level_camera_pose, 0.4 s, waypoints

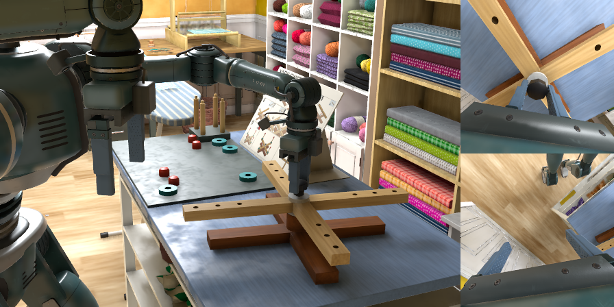R -140 274 736, 0 100 0, 17 0 99, 110. L 154 503 1247, 0 100 -1, 56 1 83, 37. Base. Camera 634, 0 33 95, 100 0 0
R465569434500600500517500599110 L538626562500600499556501583037 B500500500

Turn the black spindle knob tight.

L538626562500600499556501583052
